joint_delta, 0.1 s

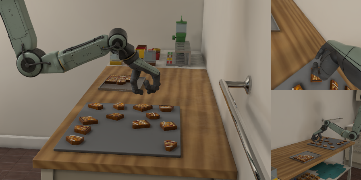R joints 14 10 103 16 -80 -25, 617 -62 54, 0 0 -100, 98 21 0, 5, tips 22 39 129, 24 74 131, 8 52 90, -13 48 80. Torso joints 685. Base. Camera 331 -1644 513, 15 95 -26, 99 -15 1

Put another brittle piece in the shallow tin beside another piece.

R546529460577464366514t500489500i498511499m500501500r500500500 B500500500
